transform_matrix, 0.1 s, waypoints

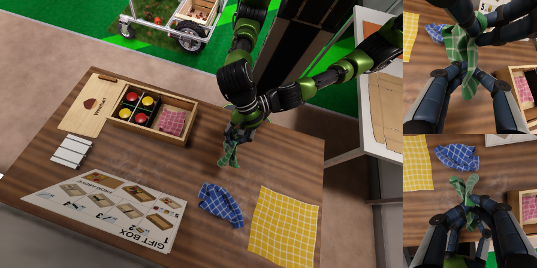R 503 -126 247, 31 0 -95, 0 -100 0, 0, tips 0 -6 146, 12 8 147, -12 6 148. L 461 -126 190, 70 -22 -68, -12 -98 18, 0, tips 0 8 147, 12 -6 147, -12 -4 148. Base. Camera 776 -191 813, -41 -8 -91, -34 94 7
right matrix: 0.952 0.005 0.305 0.503 0.004 -1.000 0.003 -0.126 0.305 -0.001 -0.952 0.247; gripper: 0.000; thumb: 0.000 -0.006 0.146; index: 0.012 0.008 0.147; middle: -0.012 0.006 0.148
left matrix: 0.706 -0.124 0.697 0.461 0.043 -0.975 -0.218 -0.126 0.706 0.184 -0.683 0.190; gripper: 0.000; thumb: 0.000 0.008 0.147; index: 0.012 -0.006 0.147; middle: -0.012 -0.004 0.148
base: 0.000 0.000 0.000

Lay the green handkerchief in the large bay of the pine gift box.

right matrix: 0.986 0.004 0.169 0.493 0.004 -1.000 0.001 -0.125 0.169 -0.001 -0.986 0.247; thumb: 0.000 0.004 0.142; index: 0.012 0.000 0.144; middle: -0.012 -0.004 0.143
left matrix: 0.794 -0.090 0.602 0.444 0.022 -0.984 -0.176 -0.125 0.608 0.153 -0.779 0.196; thumb: 0.000 -0.015 0.134; index: 0.012 0.011 0.139; middle: -0.012 0.014 0.138
